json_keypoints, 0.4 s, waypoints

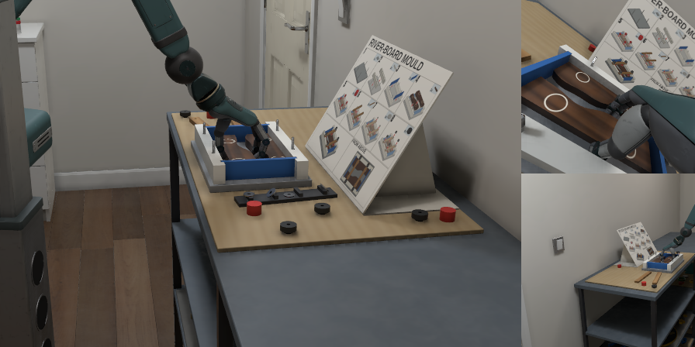R 239 -471 914, 12 1 -99, 16 -99 1, 54, tips 15 12 124, 21 78 126, 4 83 125. Base. Camera -1266 -567 1405, 94 3 -34, 4 -100 2
{"arm": {"points": [224.4, -472.7, 1032.7, 233.4, -435.0, 913.3, 245.1, -507.6, 913.9], "thumb": [14.8, 11.8, 124.3], "index": [20.9, 78.1, 125.7], "middle": [3.8, 82.5, 125.1]}, "base": [0.0, 0.0, 0.000]}

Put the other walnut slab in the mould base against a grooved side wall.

{"arm": {"points": [223.8, -472.3, 1032.5, 232.3, -430.8, 913.3, 245.1, -510.0, 913.6], "thumb": [15.4, 5.4, 123.5], "index": [20.8, 79.2, 125.6]}}
